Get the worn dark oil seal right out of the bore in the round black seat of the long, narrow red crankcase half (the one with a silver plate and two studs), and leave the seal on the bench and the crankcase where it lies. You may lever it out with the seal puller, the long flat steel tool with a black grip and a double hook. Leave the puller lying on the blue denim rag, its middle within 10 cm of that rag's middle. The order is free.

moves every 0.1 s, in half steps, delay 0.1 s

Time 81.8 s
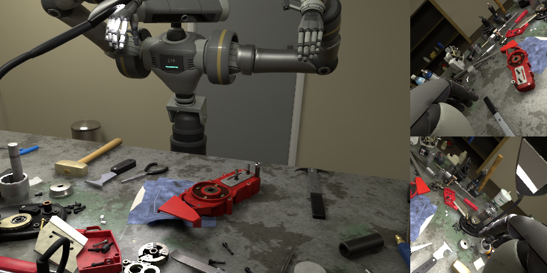C520 R447523508500600500471500404080t513490603i518589604m503590605r489590602l476588586e382497562 L567529506500600500529500596081t513510603i518411604m503411605r489410602l476412586e604543572

hold
Lm500501500
Li498500500m500516499r500509501l500502501
Li496500500m500537488r500536496l502520506
Li496500500m501548468r502554473l505545497
Li497500500m502537463r502546457l506553474
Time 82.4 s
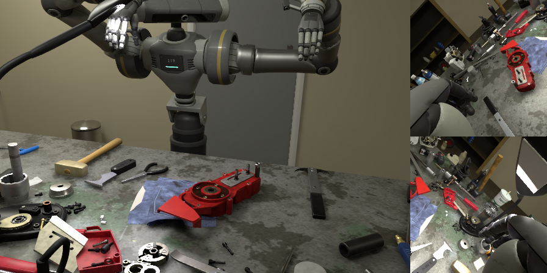C520 R447523508500600500471500404080t513490603i518589604m503590605r489590602l476588586e382497562 L567529506500600500529500596074t513510603i515411604m503436600r489432602l477423590e604543572

Lm502518472r502523461l504535460
hold
Lm500502494l501500486
Lm500500496r500500498l500499496
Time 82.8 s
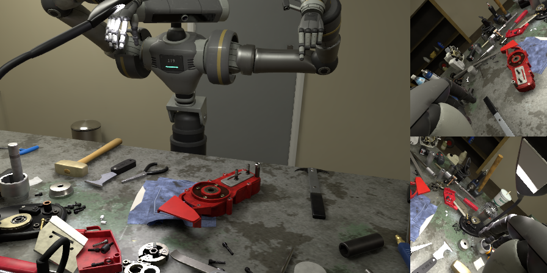C520 R447523508500600500471500404080t513490603i518589604m503590605r489590602l476588586e382497562 L567529506500600500529500596061t513510603i513411604m505464567r491467560l482468553e604543572

Rt506503501i500503499m500501500 Lr500500498
Rt531522501i501508497m500508499r500503499 Lm500499498l500500498
Rt549548489i503521488m500521494r499511496l498504498 Lr500500498
Rt544570472i504527481m500528489r497524487l495508494
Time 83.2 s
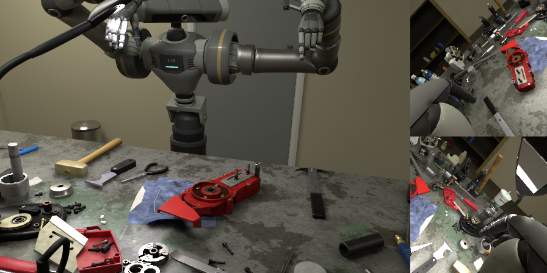C520 R447523508500600500471500404080t530499605i518593603m503594605r489591602l476588586e382497562 L567529506500600500529500596061t513511603i513411604m505463563r491467557l482467551e604543572

Rt512577460i504524481m500526486r496526483l492513488
Rt490556467i502514486m500519486r497519486l492513488 Lr500499499
Ri501503496m500509493r499507493l495507493
Ri500499501m501502498
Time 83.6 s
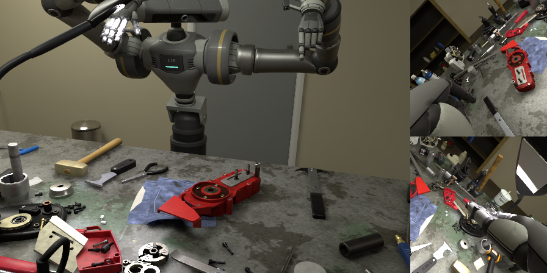C520 R447523508500600500471500404029t557580566i522619583m503625590r486618585l469600576e382497562 L567529506500600500529500596061t513511603i513411604m505463562r491467556l482468550e604543572

Rt496503499i499483510m501490507r500496504l499500499
Rt501499501i498465509m501470512r501481510l501492505
Rt502496503i498456502m500454507r502462510l503475509
Rt501497503i498466494m500459500r503457503l505464504
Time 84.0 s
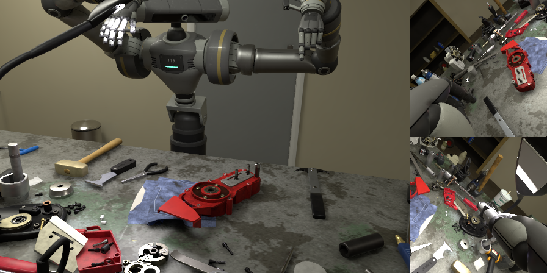C520 R447523508500600500471500404010t551585564i521602595m504615596r486613589l468599576e382497562 L567529506500600500529500596061t513511603i513411604m505463562r491466556l482468550e604543572

Rt503497501m500473493r502468495l504469498
Rl503482495
Rt502498501i500498499r500493496
Rl501496498
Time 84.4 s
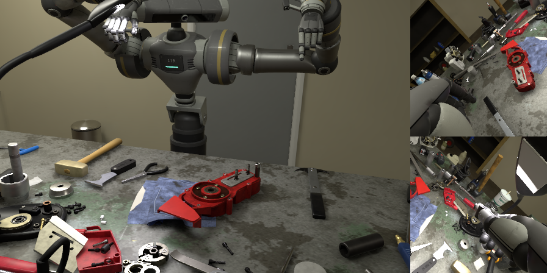C520 R447523508500600500471500404000t553581566i519568589m504572594r489568590l473561579e382497562 L567529506500600500529500596061t513511603i513411604m505463562r491466556l482468550e604543572

L500506494500494500500t500496501i500503501
Rl500498498 L500518484500486500500t500493501i500507501
L501530473500478500500t500491499i500510498e499506498
L501540465500472500500t500490494i500511493e498506494
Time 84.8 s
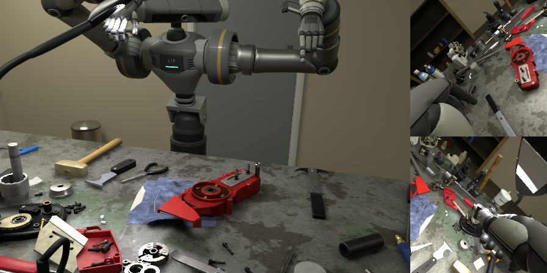C520 R447523508500600500471500404000t554580567i519567588m504571593r489566589l474558577e382497562 L567532504500600500522500598054t513506604i513416605m505463562r491466556l482468550e604543572

L501544460500468500500t500489489i500510489
L501544460500466500500t500489488i500509489
L501546458498466501500t500492494i500504497
L500548456499466498500t500490498i501509498m500500499r500500498l500500499e498504480
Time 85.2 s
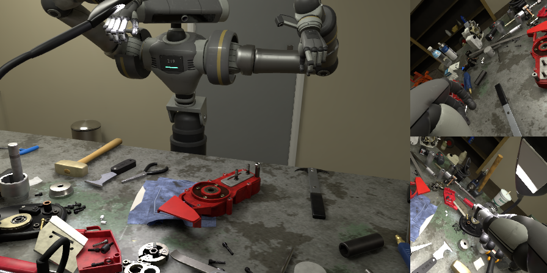C520 R447523508500600500471500404000t554580567i519567588m504571593r489566589l474558576e382497562 L567541495499600500497500600033t513492594i513430594m505463562r491466556l482468550e604543571

L501544458499466498500t500501499i500500498m500501500r500500499l500499500e494502472
L501540458498466501500t500499498i500501497e495496474
L499538461500466500500t500496497i500504497
L501534458500466500500t500499498i500500499r500500501
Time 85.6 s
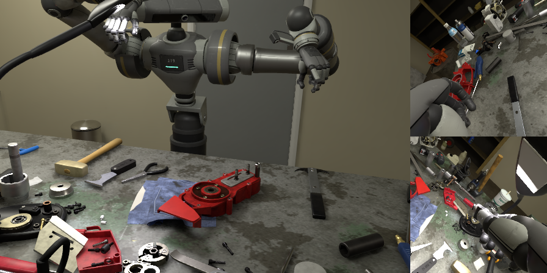C520 R447523508500600500471500404000t554580567i519567588m504571593r489566589l474558576e382497562 L567550487500600500474500597028t513489592i514433592m505464562r491466555l482467550e603543566

L501534458500466500500m500499500l500501500
L501532458500466500500
L499532459500466500500
L499532459499466498500
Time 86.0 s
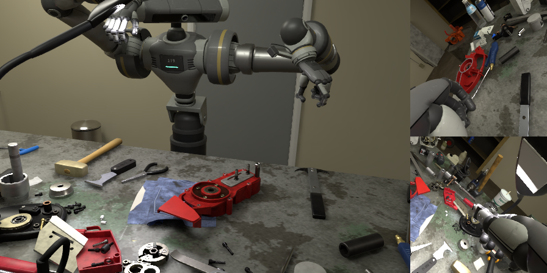C520 R447523508500600500471500404000t554580567i519567588m504571593r489566589l474558576e382497562 L567558476499600500447499585027t513488590i514433591m505463562r492466556l482467550e601541558

L501534458499466498500
L501540458500466500500
L501546460498466501500e480480458
L501552460498466501500
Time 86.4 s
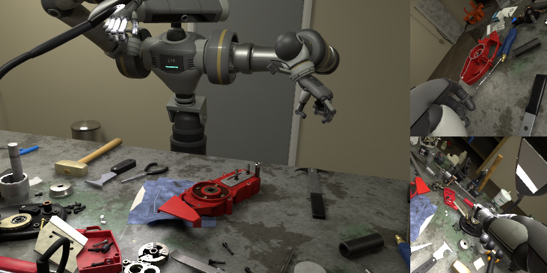C520 R447523508500600500471500404000t554580567i519567588m504571593r489566589l474558576e382497562 L567567467500600501426499568027t513488590i514433591m505463562r492466556l482468550e596538548

L501554458498466501500
L499562459502466499500
L499560459500466500500e460482445
L501560458500466500500e456480446
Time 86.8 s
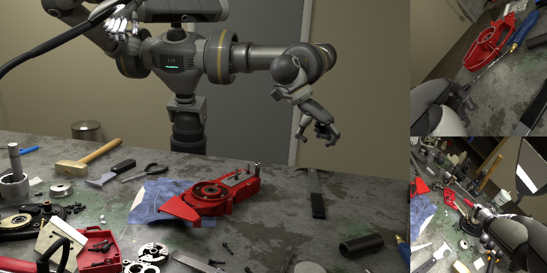C520 R447523508500600500471500404000t554580567i519567588m504571593r489566589l474558576e382497562 L567580458500600501411499546027t513488590i514433591m505463562r492466556l482468550e590535538

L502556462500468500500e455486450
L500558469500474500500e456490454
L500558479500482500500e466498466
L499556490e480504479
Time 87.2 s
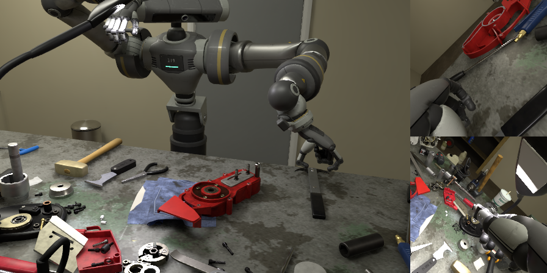C520 R447523508500600500471500404000t554580567i519567588m504571593r489566589l474558576e382496562 L568593450500600500403500525027t513488590i514433591m505463562r492466556l482468550e580531527

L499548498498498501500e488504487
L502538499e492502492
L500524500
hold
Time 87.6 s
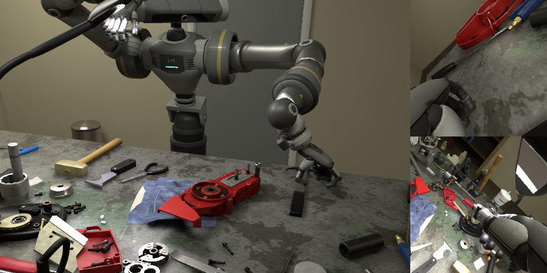C520 R447523508500600500471500404000t554580567i519567588m504571593r489566589l474558576e382497562 L568603449500600500403500523027t513488590i514433591m505463562r492466556l482468550e577532523

hold
hold
L498498501
L488496503500506500500
L474494505499514498500
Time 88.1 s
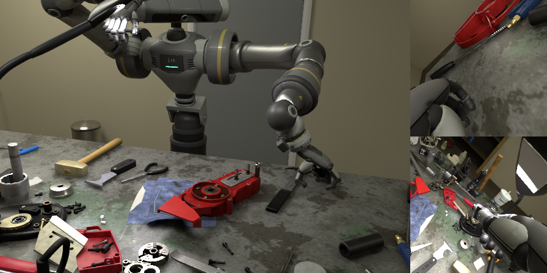C520 R447523508500600500471500404000t554580567i519567588m504571593r489566589l474558576e382497562 L568603449500600500403500523027t513488590i514433591m505463562r492466556l482468550e576532523

L461494509499520498500
L451494511502522499500
L449500512502524499500
L451504510500524500500
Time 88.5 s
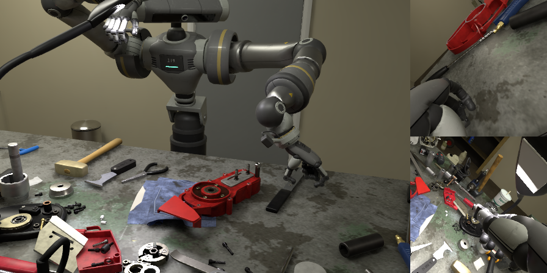C520 R447523508500600500471500404000t554580567i519567588m504571593r489566589l474558576e382497562 L560602451500600500407500536027t513488590i514433591m505463562r492466556l482468550e577531524

L459506509500520500500
L469506507500516500500
L485506504
L496502501
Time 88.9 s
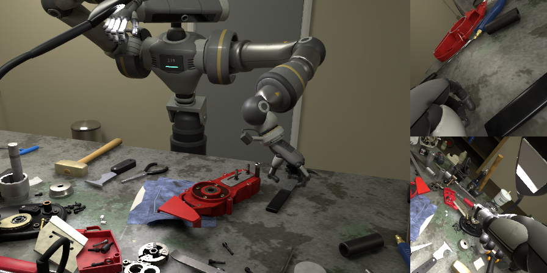C520 R447523508500600500471500404000t554580567i519567588m504571593r489566589l474558576e382497562 L550603453501600500413501550027t513488590i514433591m505463562r492466556l482468550e576530523

hold
L500500500
L500502500
L500510500
L502520499501502502500
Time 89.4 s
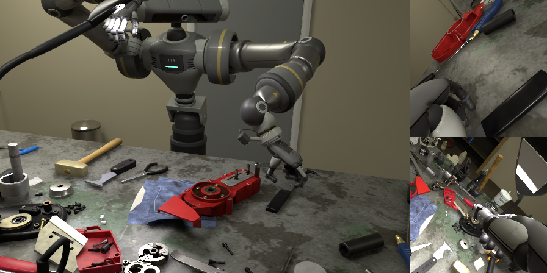C520 R447523508500600500471500404000t554580567i519567588m504571593r489566589l474558576e382497562 L550603453501600500414501551027t513488590i514433591m505463562r492466556l482468550e576530523

L502522499
L500520500
L500514500
L500510500
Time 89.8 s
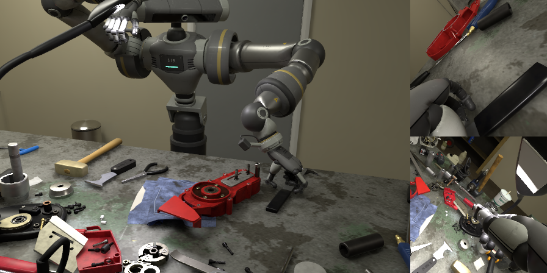C520 R447523508500600500471500404000t554580567i519567588m504571593r489566589l474558576e382497562 L550608453500600500414500551027t513488590i514433591m505463562r492466556l482468550e575532522

hold
L498502499
Lt500499500i500501500
L500500500t500496500i500505500
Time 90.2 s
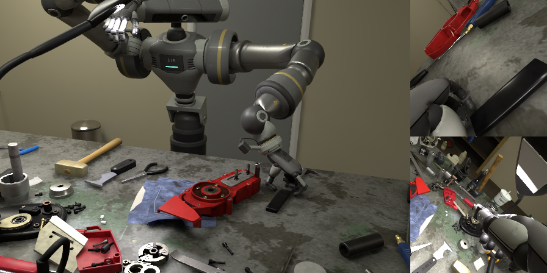C520 R447523508500600500471500404000t554580567i519567588m504571593r489566589l474558576e382497562 L550609453500600500414500551027t513488590i514433591m505463562r492466556l482468550e575532522

hold
Lt500496500i500505500
Li501505500
hold
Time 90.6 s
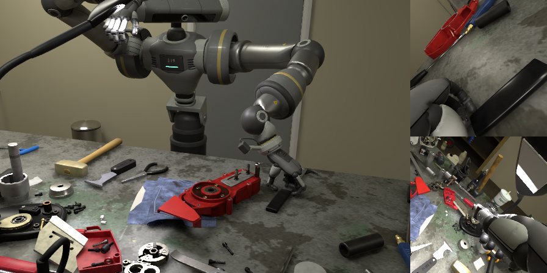C520 R447523508500600500471500404000t554580567i519567588m504571593r489566589l474558576e382497562 L550609453500600500414500551021t513484590i514438591m505463562r492466556l482468550e575532522

Lt501499500i501504500
Lt501498500i500499500
Lt501497500
Lt500496500
Lt500496500
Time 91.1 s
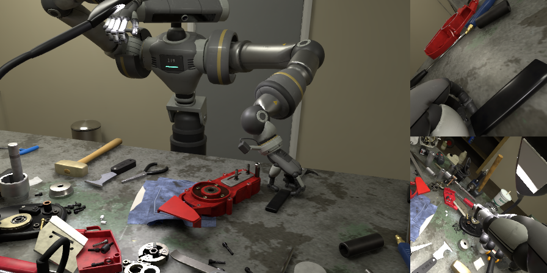C520 R447523508500600500471500404000t554580567i519567588m504571593r489566589l474558576e382497562 L550609453500600500414500551017t514481590i514440591m505463562r492466556l482468550e575532522

Lt500496500
hold
Lt500500499i500502500
Lt501496498i501507498m500500498r500500498l501499498
Lt501490496i502512496m500500497
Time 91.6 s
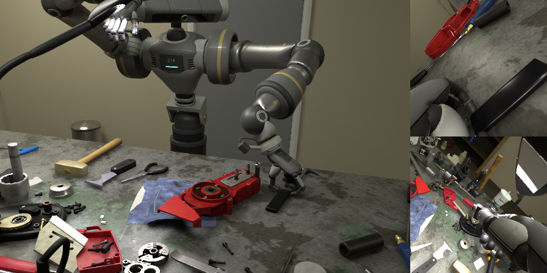C520 R447523508500600500471500404000t554580567i519567588m504571593r489566589l474558576e382497562 L550609453500600500414500551014t514478590i514440591m505463562r492466556l482468550e575532522

Lt501487495i502514494r500500497
Li502512495m500500497l500500498
Lt501485494i502513495m500500497r500500498
Lr500500498l500500498
Li502514494m500500497r500500498l501500498
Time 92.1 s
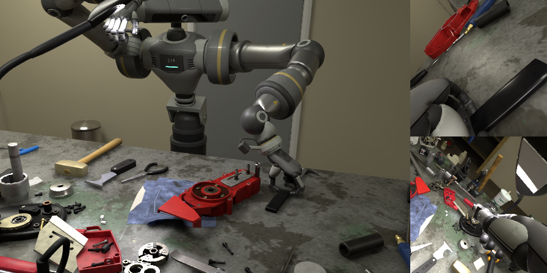C520 R447523508500600500471500404000t554580567i519567588m504571593r489566589l474558576e382497562 L550609453500600500414500551012t514477590i514442591m505463558r492467553l482467547e575532522

Lr500500498
L500492500
R502502499 L500482500t502485493m500500498r500500498l500500498
R504510493496500499500 L500468500
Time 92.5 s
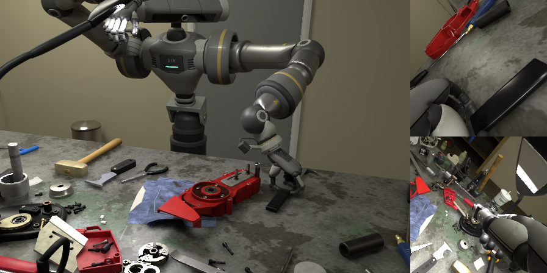C520 R447523508500600500471500404000t554580567i519567588m504571593r489566589l474558576e382497562 L550608453500600500414500551012t514477591i514442591m505463555r492467550l483467545e575532522

R508522485494498500500 L498456501
R514534477491496498500 L493442504500504500500m500499498r500499499l500499499
R519542472489496499500 L485432506500510500500
R519544472487498499500 L474434511500520500500e515488517
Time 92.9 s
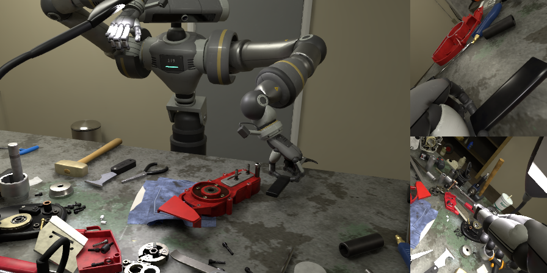C520 R449529503501600495473495404000t554580567i519567588m504571593r489566589l474558576e382499560 L549598454500600500415500553012t515476590i514442591m505462553r492466549l482466544e577529524

R519546470485498498500 L461442517499528498500e513488515
R518546468485496498500 L453446519499532498500r500499499l500499499
R519544470487496497500 L450446520500532500500
R521544471487496497500 L452448522502532499500
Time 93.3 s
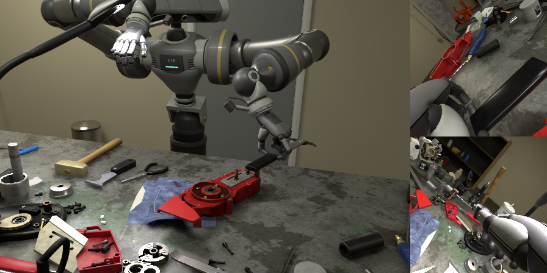C520 R454539496502599484475485404000t554580567i519567588m504571593r489566589l474558576e383504555 L540585457500600499429501570012t515476590i514442591m505462552r492465548l482465543e580525528

R521546469487496497500 L454450521502534499500
R518546468487498497500 L453460519500534500500r499499499
R519544470487498499500 L455474519500534500500
R519544470487496499500 L459484518500534500500
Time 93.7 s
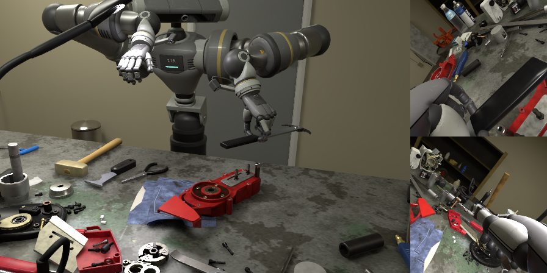C520 R458549489504597475477476406000t554580567i519567588m504571593r489566589l474558576e386509550 L530575462501600500449501586012t515476590i514442591m505462552r492465547l482465542e581522530

R519546470485496498500 L461490517501534502500
R519546470485496498500 L459494516501534502500
R519546470487498497500 L459494516500534500500
R521546469487498497500 L461492517500534500500e500504500
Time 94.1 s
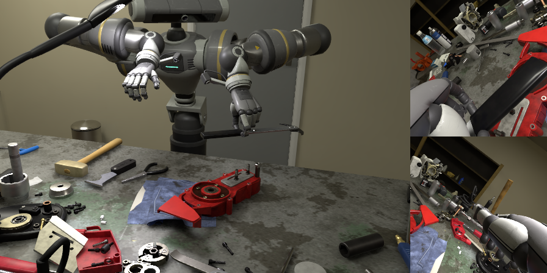C520 R462559482506593465479467408000t554580567i519567588m504571593r489566589l474558576e389516545 L520574466500600500474500596012t515476590i514442591m505462552r491464547l482465542e582521531

R518546468487496497500 L461492517500532500500e502506499
R521544469487496497500 L461496517500532500500
R517542470487498499500 L461494517500532500500
R516536475489498499500 L468492513500528500500
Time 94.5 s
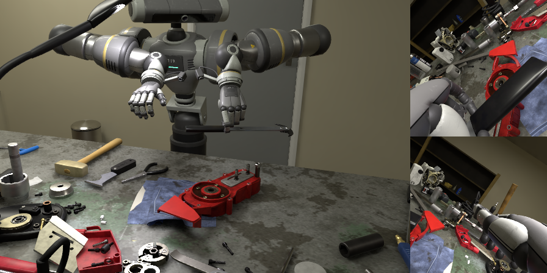C520 R467569474508590456481458411000t554580567i519567588m504571593r489566589l474558576e392524540 L512573469500600500499500600012t515476590i514442591m505462552r491464547l482465542e582521531

R512526482491498498500 L478494510501520502500
R506516492 L487498506501510502500
L497498503500504500500
hold
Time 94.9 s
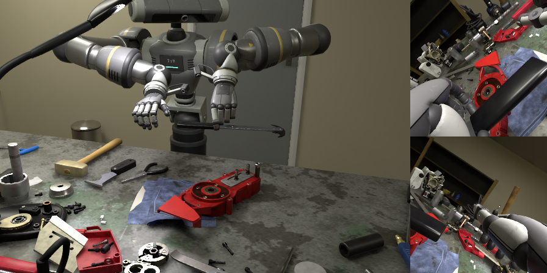C520 R469574471509587452482454413000t554580567i519567588m504571593r489566589l474558576e395529538 L507572471500600500512500599012t515476590i514442591m505462552r491464547l482465542e581521531

L500498500
R502500499
R517502495499498496500
R540504493500498494500
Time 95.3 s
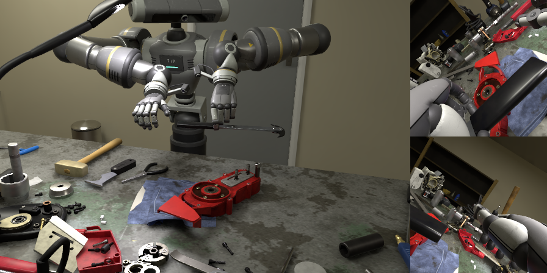C520 R470574471509587452481454413000t554580567i519567588m504571593r489566589l474558576e395529538 L507572471500600500512500599012t515476590i514442591m505462552r491464547l482465542e581521531

R557506490504496491500
R569510487503496487500
R568512489501496489500 Lt500486493
R562510493502498491500i500496498m500495498r500495498l500496498
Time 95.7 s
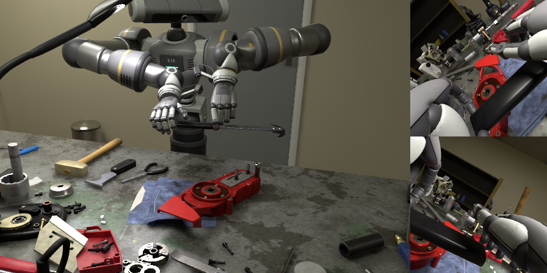C520 R481575469517587453480457412000t554580567i519567588m504571593r489566589l474558576e404533534 L507572471500600500512500599012t515476590i514442591m505462552r491464547l482465542e581521531

R549510499i500489494m500488494r501488493l501491494
R536512502i500490494m500488494
R523512502i500490493m500489493r501490493l501492494
R513512503i500492492m500491492r500491492l501493493
